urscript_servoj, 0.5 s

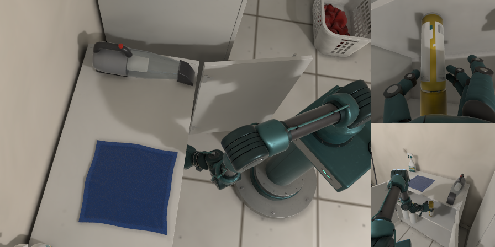R joints 12 75 112 51 -37 -20, 546 -332 594, 40 -72 -57, 88 48 0, 57, tips 0 -39 144, 35 78 145, 12 37 147, -12 37 147, -35 87 141. Camera 856 37 2024, -29 -27 -92, -80 60 7
servoj([0.2040, 1.3068, 1.9558, 0.8872, -0.6426, -0.3451])
rq_move(139)
set_thumb([0.000, -0.039, 0.144])
set_index([0.035, 0.078, 0.145])
set_middle([0.012, 0.037, 0.147])
set_ring([-0.012, 0.037, 0.147])
set_little([-0.035, 0.087, 0.141])

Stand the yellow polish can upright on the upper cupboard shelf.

servoj([0.1683, 1.3046, 2.0000, 0.9227, -0.6406, -0.2770])
rq_move(105)
set_thumb([0.000, -0.049, 0.144])
set_index([0.035, 0.099, 0.132])
set_middle([0.012, 0.046, 0.147])
set_ring([-0.012, 0.046, 0.147])
set_little([-0.035, 0.099, 0.133])
